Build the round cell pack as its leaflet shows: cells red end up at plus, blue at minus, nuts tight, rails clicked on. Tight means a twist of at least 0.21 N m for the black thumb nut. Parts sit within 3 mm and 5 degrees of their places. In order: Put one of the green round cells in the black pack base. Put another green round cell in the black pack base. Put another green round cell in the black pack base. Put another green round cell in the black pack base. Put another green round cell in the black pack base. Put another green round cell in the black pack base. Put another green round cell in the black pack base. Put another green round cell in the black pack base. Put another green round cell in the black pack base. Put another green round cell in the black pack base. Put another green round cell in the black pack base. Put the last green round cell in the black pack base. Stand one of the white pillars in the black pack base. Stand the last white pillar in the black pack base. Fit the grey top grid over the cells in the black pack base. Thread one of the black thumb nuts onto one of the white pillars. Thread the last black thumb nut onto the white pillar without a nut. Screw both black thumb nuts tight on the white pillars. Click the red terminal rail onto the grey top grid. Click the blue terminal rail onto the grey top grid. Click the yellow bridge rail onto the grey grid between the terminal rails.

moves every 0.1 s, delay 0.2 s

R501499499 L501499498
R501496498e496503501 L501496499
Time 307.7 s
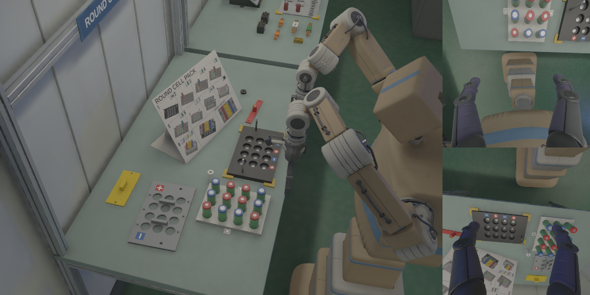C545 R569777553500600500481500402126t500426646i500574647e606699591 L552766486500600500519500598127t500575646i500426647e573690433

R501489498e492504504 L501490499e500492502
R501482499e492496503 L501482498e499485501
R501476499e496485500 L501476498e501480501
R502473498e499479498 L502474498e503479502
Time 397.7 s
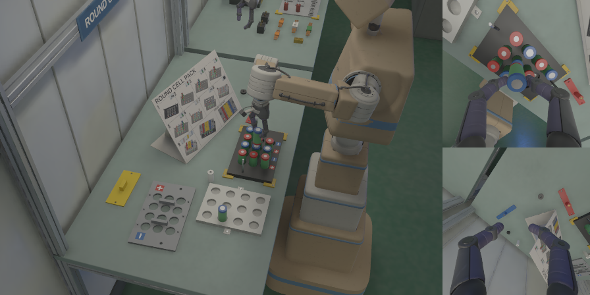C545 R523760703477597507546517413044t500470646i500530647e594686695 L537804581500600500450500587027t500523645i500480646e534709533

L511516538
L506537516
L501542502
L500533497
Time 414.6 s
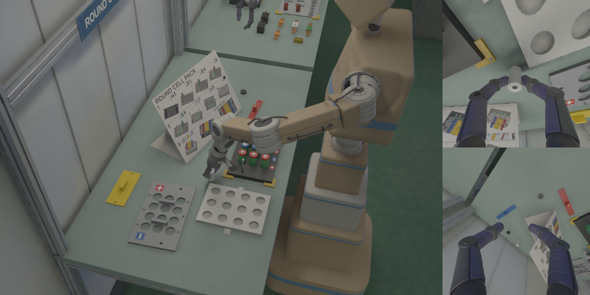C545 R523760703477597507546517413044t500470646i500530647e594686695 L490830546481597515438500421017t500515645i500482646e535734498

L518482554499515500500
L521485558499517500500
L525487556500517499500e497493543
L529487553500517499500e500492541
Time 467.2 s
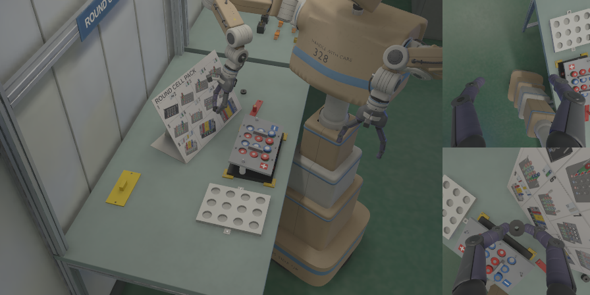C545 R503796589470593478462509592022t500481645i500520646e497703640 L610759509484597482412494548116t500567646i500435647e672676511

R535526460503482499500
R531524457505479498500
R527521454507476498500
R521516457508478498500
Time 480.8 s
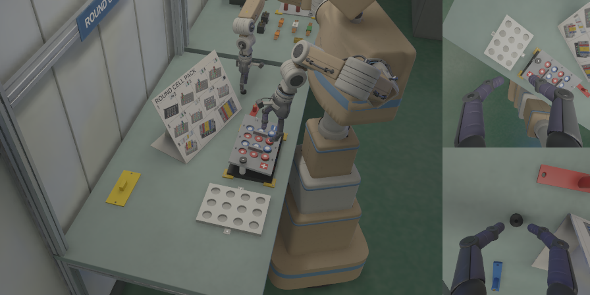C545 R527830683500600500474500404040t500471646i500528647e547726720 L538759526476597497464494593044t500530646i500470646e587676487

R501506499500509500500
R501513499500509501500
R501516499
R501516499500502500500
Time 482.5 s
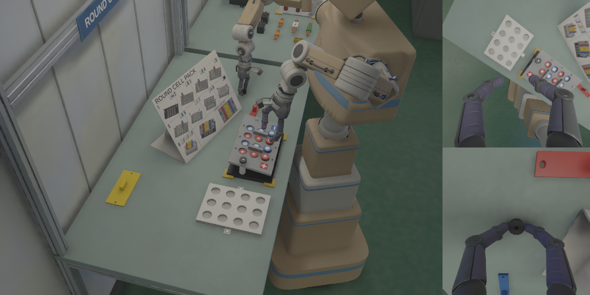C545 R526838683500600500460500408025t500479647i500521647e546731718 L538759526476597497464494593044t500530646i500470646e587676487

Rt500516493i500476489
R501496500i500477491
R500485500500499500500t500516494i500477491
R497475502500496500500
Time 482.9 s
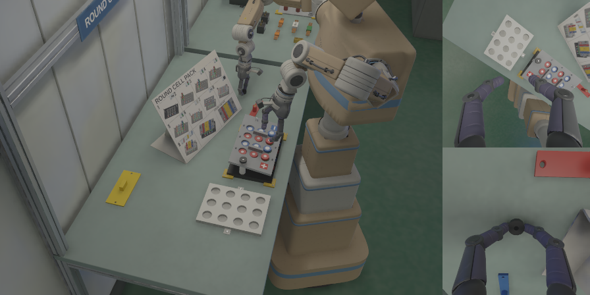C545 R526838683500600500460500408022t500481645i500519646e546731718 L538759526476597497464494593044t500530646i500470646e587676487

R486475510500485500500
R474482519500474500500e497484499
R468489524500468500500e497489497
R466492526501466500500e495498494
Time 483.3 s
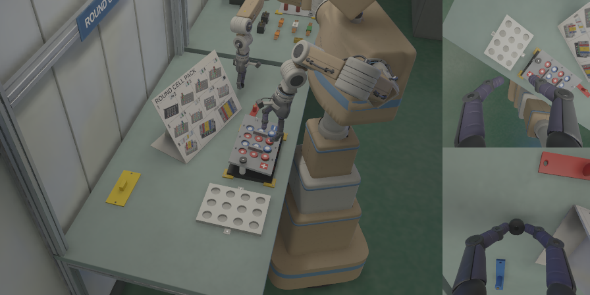C545 R518829689500600500487500401022t500481645i500520646e547725720 L539759526476597497464494593044t500530646i500470646e587676487

R467495525501466500500e491499489
R467496524500465501500e489499487
R470494522500465501500e491501487
R475494520501465501500e490506487
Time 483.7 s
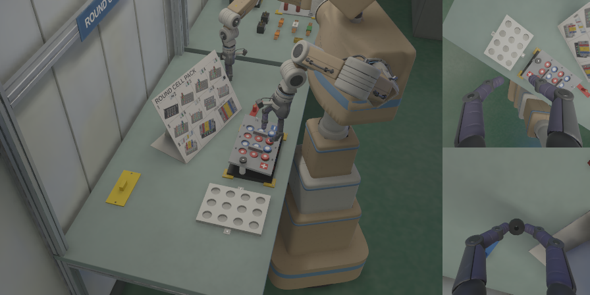C545 R505827698501600499531499405022t500481645i500520646e544724717 L538759526476597497464494593044t500530646i500470646e587676487

R481494515501466501500e490504487
R487495510501466501500e493502489
R494494505501466501500e496501494
R501495500501466500500e499501498
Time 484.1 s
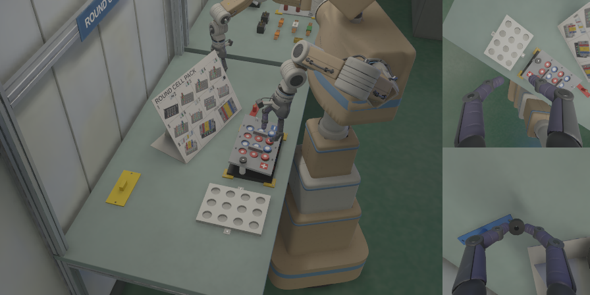C545 R495825706500600500579500438022t500481645i500520646e541725712 L538759526476597497464494593044t500530646i500470646e587676487

R507495496500466500500e501498502
R514495492500466500500e505493506
R520494487500465501500e507492511
R526495483500466500500
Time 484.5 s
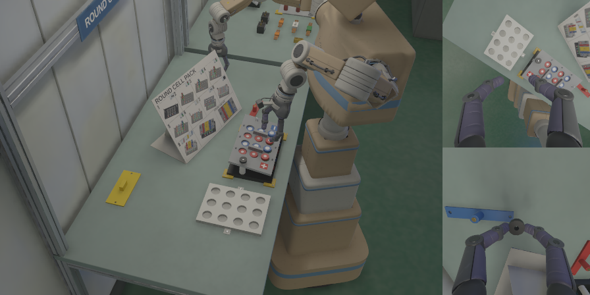C545 R499824704500600500599500486022t500481645i500520646e543723714 L538759526476597497464494593044t500530646i500470646e588676487

R532495479500466500500
R536495477500466500500e510496512
R536494476500467500500e508500510
R536494475500467499500e504499505
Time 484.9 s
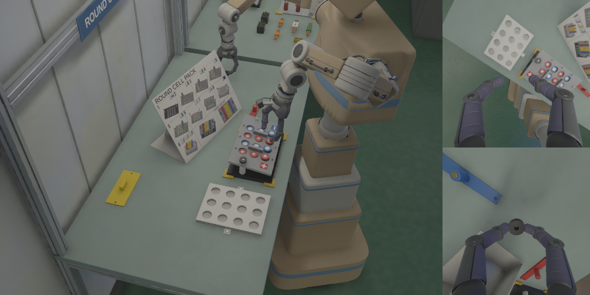C545 R511823696499600500595501531022t500481645i500520646e548720721 L538759526476597497464494593044t500530646i500470646e587676487

R536495475500466499500e503503503
R536496475500466499500
R535496475500466499500
R532495474500466499500
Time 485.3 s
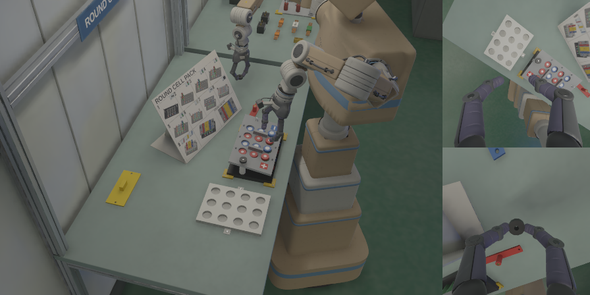C545 R528821684499600501562500578022t500481645i500520646e550721723 L538759526476597497464494593044t500530646i500470646e587676487

R530495472500466499500
R526495470500466499500
R521495469500466499500
R518495468500466499500e479498470
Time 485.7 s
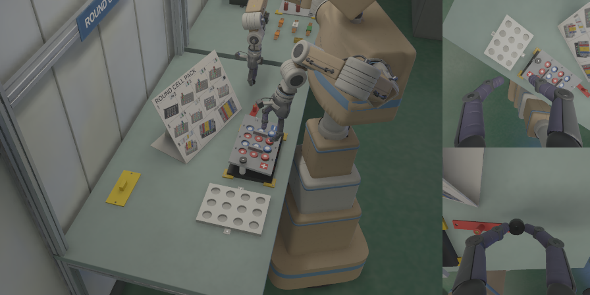C545 R538819673499600501522500598022t500481645i500520646e545721718 L538759526476597497464494593044t500530646i500470646e587676487

R514495465499466499500e479497467
R509495464499466500500e480496463
R505495463500466500500e482498459
R501495462500467500500e484498460
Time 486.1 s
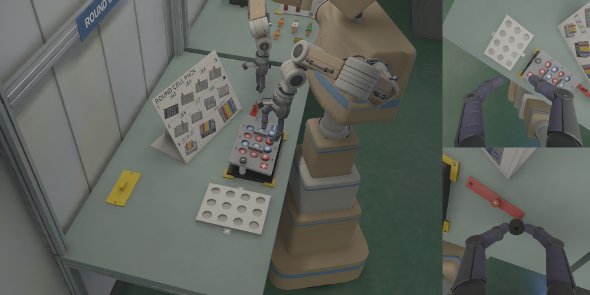C545 R544817657499600500463500593022t500481645i500520646e536720703 L538759526476597497464494593044t500530646i500470646e587676487

R497495460500467499500
R494495459500466499500
R493495457499466500500
R493495459499467500500
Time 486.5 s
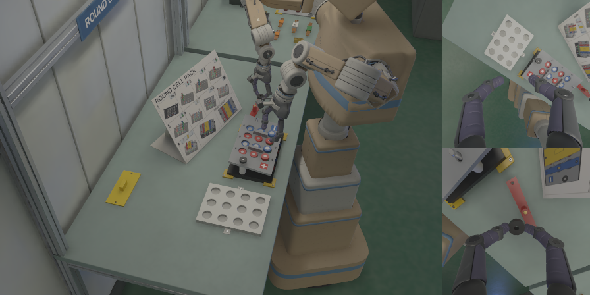C545 R542816639500600501422500563022t500481645i500520646e530719684 L538759526476597497464494593044t500530646i500470646e587676487

R493495459499466500500
R493495462499469500500e501490463
R494496470499475501500e503489468
R497497481500483501500
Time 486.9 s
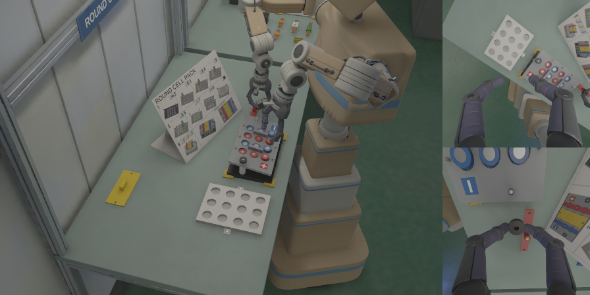C545 R539814621500600500402500520022t500481645i500520646e529716667 L538759525476597497464494593044t500530646i500470646e587676487

R499498491499491500500
R500498498
hold
hold
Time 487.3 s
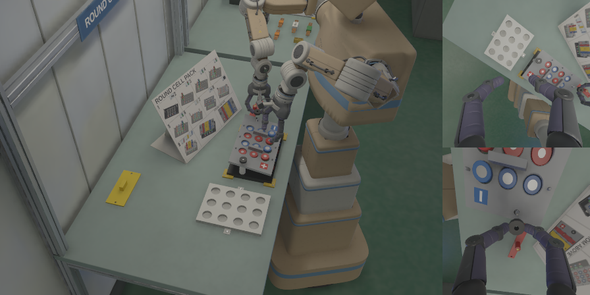C545 R538814617500600500400500508022t500481645i500520646e530714662 L539759525476597497464494593044t500530646i500470646e587676487

R501499501500500501500
hold
R501499500
R501500498
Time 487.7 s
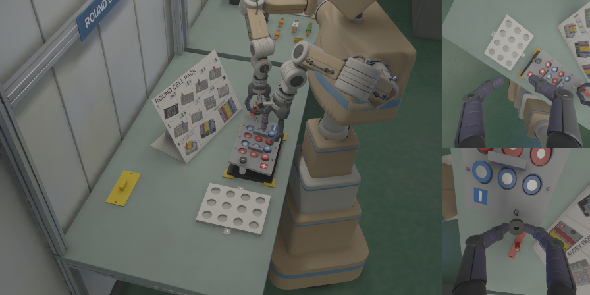C545 R538814617500600500400500508022t500481645i500520646e530714661 L539759525476597497464494593044t500530646i500470646e587676487

R501500496
R501499495
R500499495
R500501496
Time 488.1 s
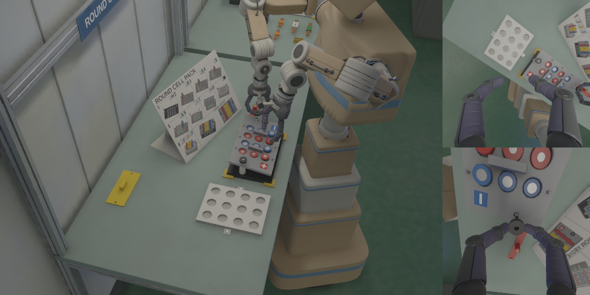C545 R538814615500600500400500508022t500481645i500520646e530715660 L538759525476597497464494593044t500530646i500470646e587676487

R501502496
R501502496
R501502497
R501503500
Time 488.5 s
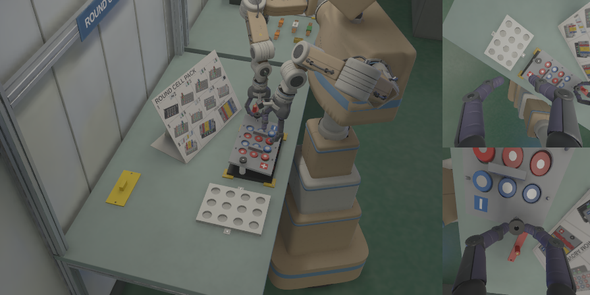C545 R538815613500600500400500508022t500481645i500520646e531716657 L539759525476597497464494593044t500530646i500470646e587676487

R500504501
R501505501
R501505501
R501504502
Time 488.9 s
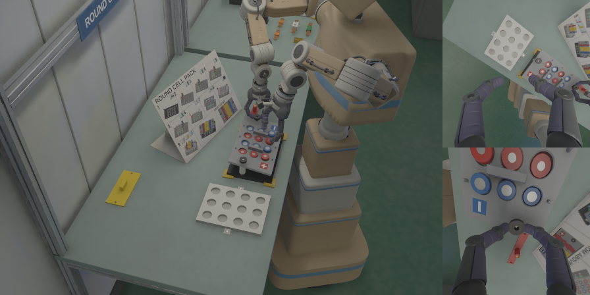C545 R538818612500600500400500508022t500481645i500520646e531717657 L539759525476597497464494593044t500530646i500470646e587676487

R501503501
R501499501
hold
hold
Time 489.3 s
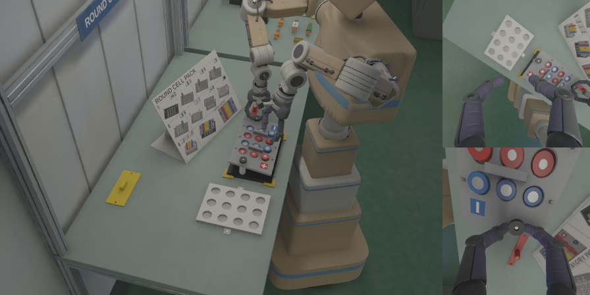C545 R538819613500600500400500508022t500481645i500520646e531718656 L539759525476597497464494593044t500530646i500470646e587676487

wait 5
R500499500500501500500
R500499500500517500500
R500499500500538500500
R500500500500552500500t500515494i500478491
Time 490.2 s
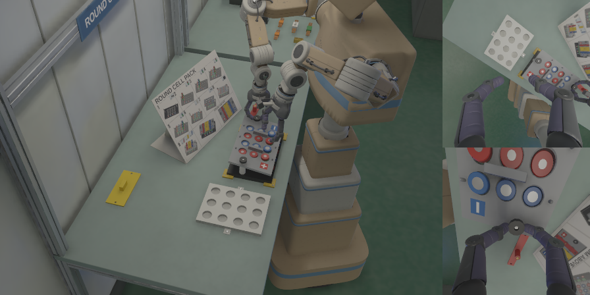C545 R538819613500600500403500525022t500481646i500519646e531719657 L539759525476597497464494593044t500530646i500470646e587676487

R500500500500556500500
R501500500500554500500
R501500500500554501500
R500500501500555501500
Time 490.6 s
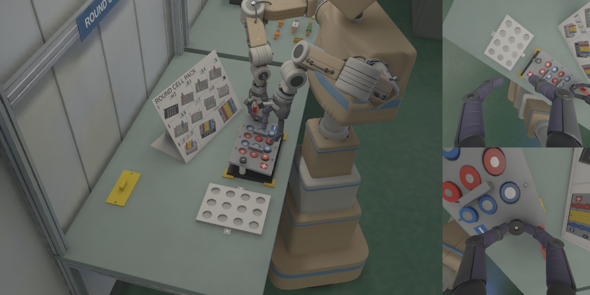C545 R538819612501600500451500587022t500481645i500520646e530724658 L538759526476597497464494593044t500530646i500470646e587676487

R500500501500556500500
R501499501500555500500
R501500501500555501500
R501500501500556501500
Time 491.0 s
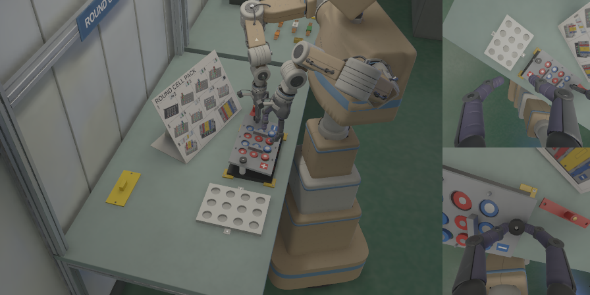C545 R537819612500600500532500595022t500481645i500520646e531728660 L538759525476597497464494593044t500530646i500470646e587676487

R501500501500555500500
R501500501500554500500
R501500501500555500500
R501500501500554500500
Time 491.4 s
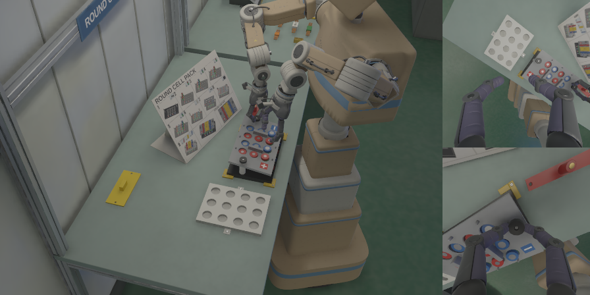C545 R537819612500600500587500550022t500481645i500520646e531733661 L539759525476597497464494593044t500530646i500470646e587676487

R501499501500555500500
R501500501500554500500
R501500501500555500500
R502499501500556500500
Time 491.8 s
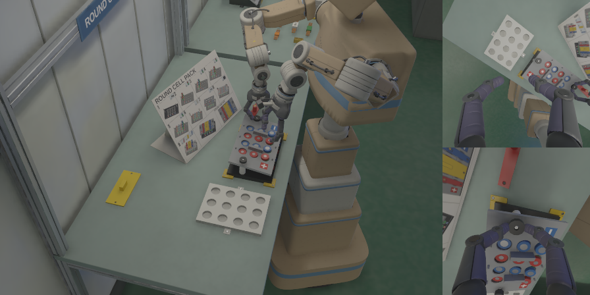C545 R537819612500600500596500472022t500481645i500520646e532737662 L538759525476597497464494593044t500530646i500470646e587676487

R502499501500555500500
R501500500500554500500
R501500500500555500500
R502499501500554500500
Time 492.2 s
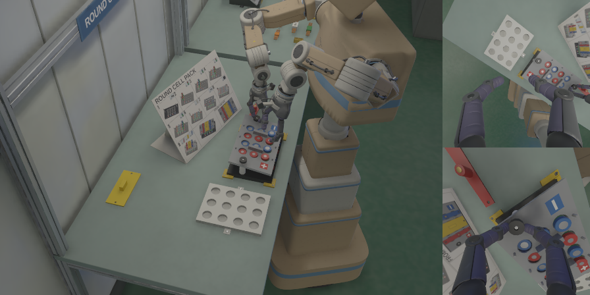C545 R537819612500600500534500406022t500481645i500519646e532737662 L538759526476597497464494593044t500530646i500470646e587676487

R502499500500554500500
R501499500500555500500
R501499500499556500500
R501499500499556500500
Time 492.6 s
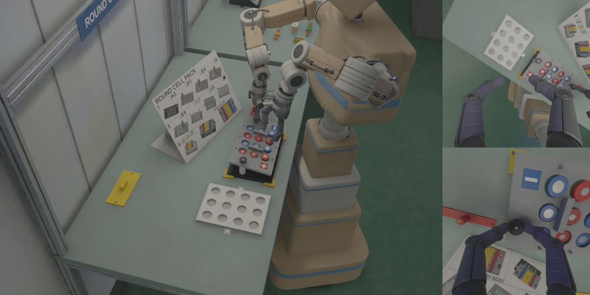C545 R537819613500600501465501406022t500481646i500519646e532736661 L538759526476597497464494593044t500530646i500470646e587676487

R501499500500553500500
R501498500500538500500
R501498500500516501500
hold
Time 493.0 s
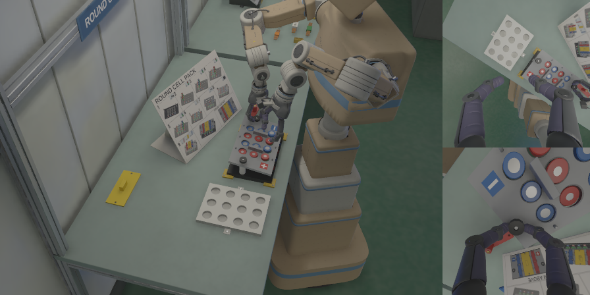C545 R537819613500600500410501456022t500481646i500519646e532737661 L538759526476597497464494593044t500530646i500470646e587676487

hold
R501496500t500514495i500481493e498491501 L499502503500493500500
R501493500499496500500t500506498i500491497e497485499 L496505504500485499500
R501493500499477500500t500499500i500501500e496473497 L493509506500477498500
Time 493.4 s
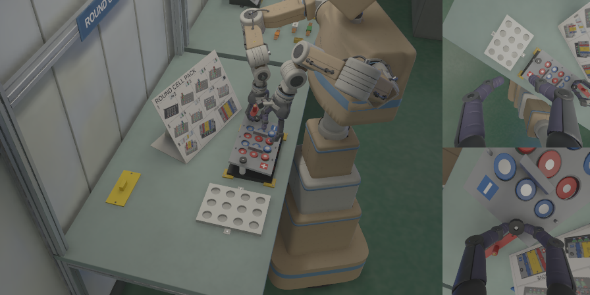C545 R537819613500600501410500457022t500481646i500519646e531735661 L538760526476597496460494591044t500530646i500470646e586676488

R501495500500456500500t500497500i500502500e497467493 L492512508501471499500
R501496501500447500500t500496500i500504500e499475494 L491514508501468499500
R500498501500446499500e500485496 L490514507501467499500
R500499501500446499500 L489514508501467499500
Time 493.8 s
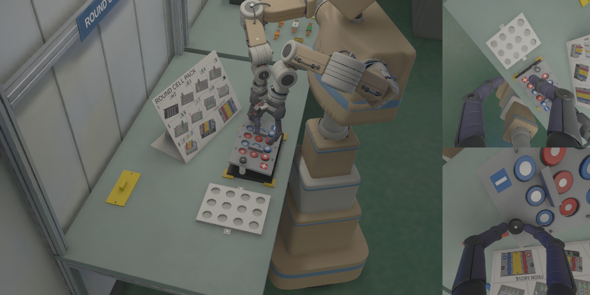C545 R537817612499600500445500416029t500477646i500522646e530724659 L534765528482598488427495568044t500530646i500470646e577677497

R501499502500446500500t500499500i500502500 L490514508502467499500
R502498502500445500500t500499500 L490513508502467499500
R501499501500445500500t500499500i500502500 L491514508502467499500e483510520
R501499500500445500500t500499500 L491514508502466500500e486508521
